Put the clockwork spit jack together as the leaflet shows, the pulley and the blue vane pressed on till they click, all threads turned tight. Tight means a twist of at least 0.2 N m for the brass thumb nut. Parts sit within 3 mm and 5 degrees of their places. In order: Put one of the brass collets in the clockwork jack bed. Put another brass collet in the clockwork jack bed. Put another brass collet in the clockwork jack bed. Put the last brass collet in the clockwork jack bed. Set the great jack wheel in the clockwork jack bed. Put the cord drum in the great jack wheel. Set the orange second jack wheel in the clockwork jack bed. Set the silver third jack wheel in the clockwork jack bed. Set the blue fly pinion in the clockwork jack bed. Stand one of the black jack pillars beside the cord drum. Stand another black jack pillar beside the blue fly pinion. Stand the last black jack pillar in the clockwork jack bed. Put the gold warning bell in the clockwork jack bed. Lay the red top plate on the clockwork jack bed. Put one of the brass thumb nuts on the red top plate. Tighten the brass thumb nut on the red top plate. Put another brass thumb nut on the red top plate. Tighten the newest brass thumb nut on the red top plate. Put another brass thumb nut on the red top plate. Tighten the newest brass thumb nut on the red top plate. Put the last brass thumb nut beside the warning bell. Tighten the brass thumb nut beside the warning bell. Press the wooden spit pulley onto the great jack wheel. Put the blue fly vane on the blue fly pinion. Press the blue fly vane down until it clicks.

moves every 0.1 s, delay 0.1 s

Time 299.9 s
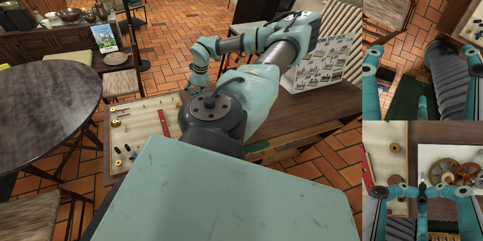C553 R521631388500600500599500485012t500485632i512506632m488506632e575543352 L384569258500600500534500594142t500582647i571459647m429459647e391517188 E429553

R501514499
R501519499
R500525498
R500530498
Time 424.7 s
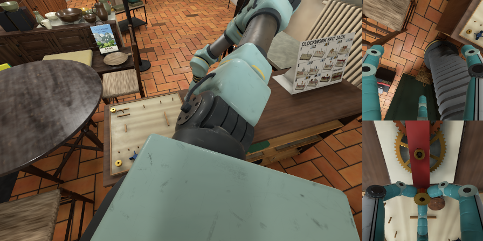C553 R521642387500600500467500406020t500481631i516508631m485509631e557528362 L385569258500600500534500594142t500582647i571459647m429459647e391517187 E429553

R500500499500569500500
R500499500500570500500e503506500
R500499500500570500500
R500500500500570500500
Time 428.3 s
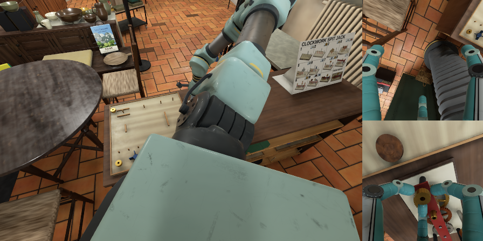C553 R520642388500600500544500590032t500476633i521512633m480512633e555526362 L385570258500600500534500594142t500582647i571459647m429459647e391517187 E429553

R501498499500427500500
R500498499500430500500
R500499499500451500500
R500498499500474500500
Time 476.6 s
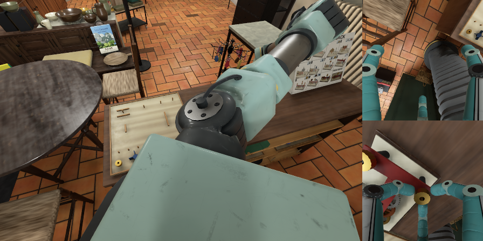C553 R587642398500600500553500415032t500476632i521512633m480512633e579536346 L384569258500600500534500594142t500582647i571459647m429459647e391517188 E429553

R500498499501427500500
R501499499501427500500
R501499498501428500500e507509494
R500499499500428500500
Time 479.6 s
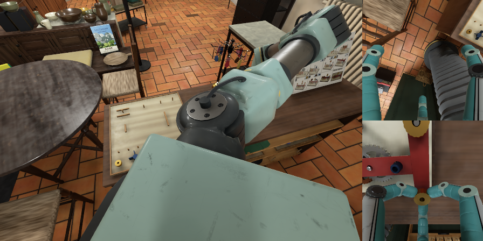C553 R587642398500600500594500466020t500481631i515509632m484510632e581539343 L384569258500600500534500594142t500582647i571459647m429459647e391517188 E429553

R500498499500570500500
R500498499500570500500
R500498500500571500500
R500498500500570500500e490494508
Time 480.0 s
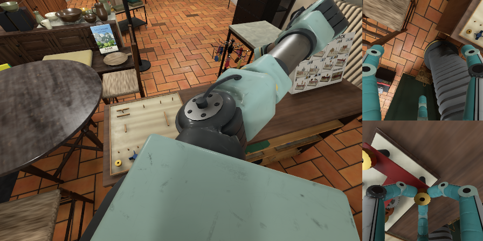C553 R587642398500600500537500407020t500481632i515509632m484510632e579536346 L384569258500600500534500594142t500582647i571459647m429459647e391517188 E429553

R500498500500570500500
R500498500500570500500
R500498500500571500500i492494494m508492494
R500498500500570500500
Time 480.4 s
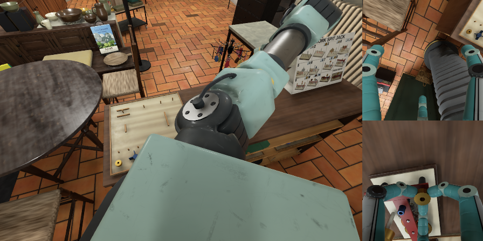C553 R587643398500600500455500410020t500482632i515509632m485510632e575534349 L384569258500600500534500594142t500582647i571459647m429459647e391517188 E429553

R501498500500570500500
R501498500500570500500e486496510
R501498500500571500500
R501498499500570500500
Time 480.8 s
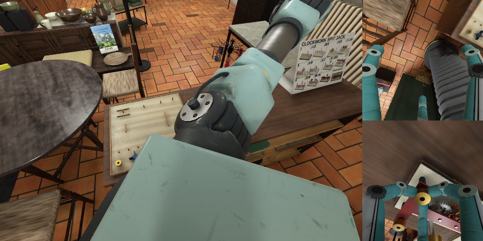C553 R587642398500600500403500474020t500481632i516508632m485510632e570532353 L384569258500600500534500594142t500582647i571459647m429459647e391517188 E429553

R501498499500570500500
R501498499500570500500
R501498499500570500500
R501498499500570500500e483500511
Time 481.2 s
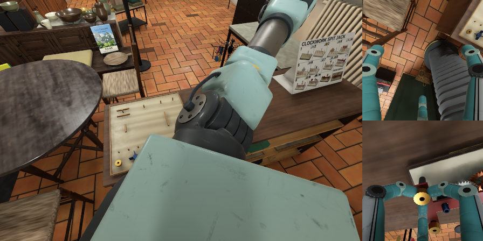C553 R587642398500600500416500555020t500481632i516508632m485509632e565530357 L384569258500600500534500594142t500582647i571459647m429459647e391517187 E429553

R501498499500570500500
R501498498500570500500
R501498498500570500500m507492494
R500498498500566500500e485503509
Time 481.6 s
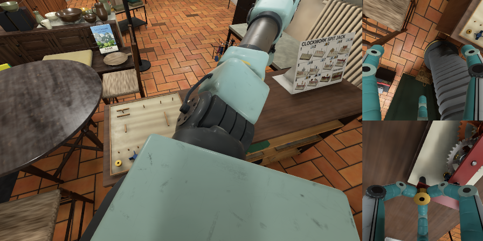C553 R587643398500600500485500599020t500481632i516508632m485509632e559531361 L384569258500600500534500594142t500582647i571459647m429459647e391517187 E429553

R500498498500547500500
hold
R500498498501508501500
hold
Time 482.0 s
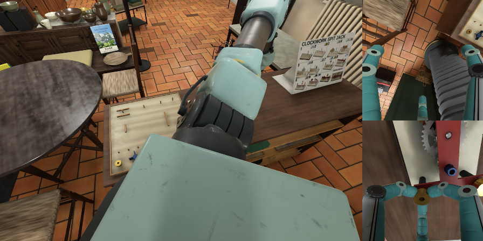C553 R587643398500600500536500593020t500481632i515508632m484509632e555531363 L384569257500600500534500594142t500582647i571459647m429459647e391517187 E429553

hold
R500498498500499500500
Rt500505497i494496496m506494496
R500498498500497500500t500502499i498498499m502498499
R500498498500492500500t500499500i501500500m499500500
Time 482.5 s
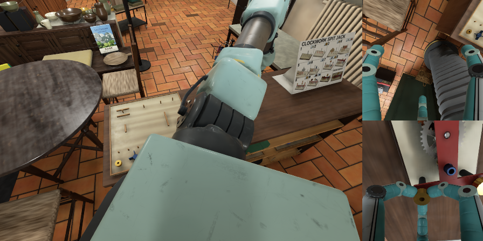C553 R587643398500600500537500593021t500481632i515509632m484509632e555531363 L384569257500600500534500594142t500582647i571459647m429459647e391517187 E429553

R500498498500472500500t500498500i502501500m498501500
R501498498500450500500t500497500i503501500m498501500
R501498499501435500500t500497500m498501500
R501498499501429500500
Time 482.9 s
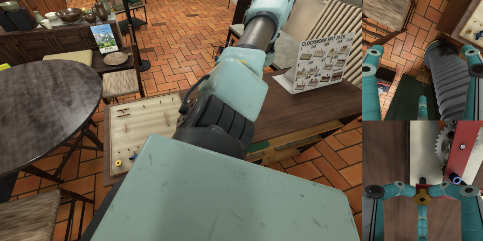C553 R587642398499600500500500600026t500478632i518510632m481510633e557531362 L384569258500600500534500594142t500582647i571459647m429459647e391517187 E429553

R500499499501428500500i502501500m498501500e519501489
R501499499500427500500i502502500m499501500
R501499499500427499500m499501500
R501498499500428499500t500499501
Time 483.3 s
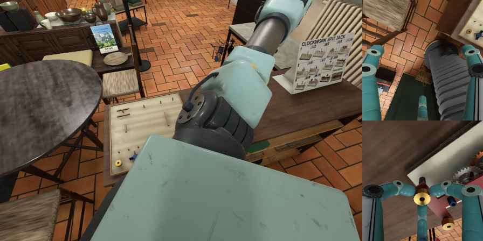C553 R587643398499600500423499564030t500477632i520511632m480511633e563531358 L384569258500600500534500594142t500582647i571459647m429459647e391517187 E429553

R500498499501428500500
R500498499500428500500
R500499499500428500500e517507488
R500499499500428500500
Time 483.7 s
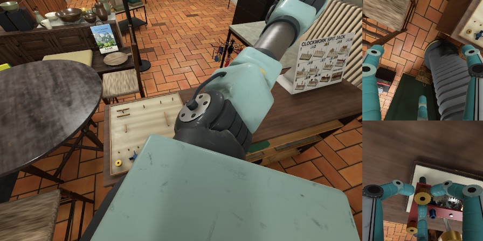C553 R587643398500600500402500483032t500476633i520512632m479512633e569531354 L384570258500600500534500594142t500582647i571459647m429459647e391517187 E429553

R501498499501428500500
R501498499501427500500
R501498499500427500500
R500499499500427500500
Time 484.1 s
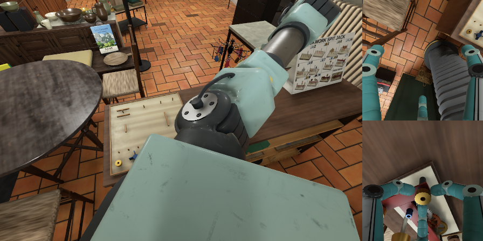C553 R587643398500600500450500413032t500476633i520512632m479512633e574533350 L384570258500600500534500594142t500582647i571459647m429459647e391517187 E429553

R501499499500428500500
R500499499501428500500
R501498499501428500500
R501498498500428500500
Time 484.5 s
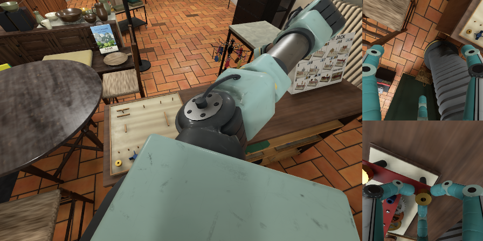C553 R587643398500600500534500406032t500476633i520512632m479512633e578536347 L384570258500600500534500594142t500582647i571459647m429459647e391517187 E429553

R500498498500427500500e508509493
R500499499500427500500
R500499499501427500500
R501499499501428500500
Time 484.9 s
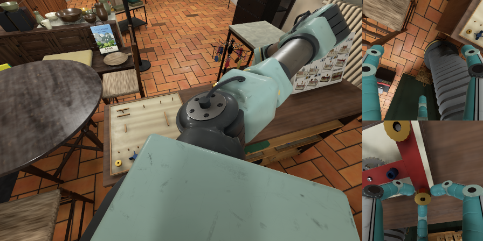C553 R587642398500600500594500466032t500476633i520512632m479512633e581538344 L384569258500600500534500594142t500582647i571459647m429459647e391517188 E429553

R501498499500428500500
R500498499500428500500
R500498499500427500500e505509495
R500499499500431500500
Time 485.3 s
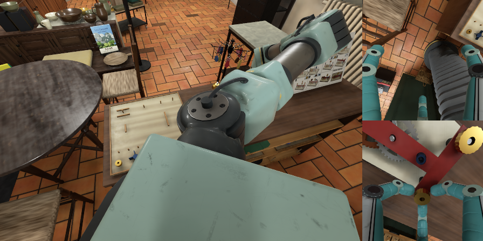C553 R587642398500600500587500549032t500476633i520512632m479512633e583540342 L384569258500600500534500594142t500582647i571459647m429459647e391517188 E429553

R501499498500451500500
hold
hold
hold
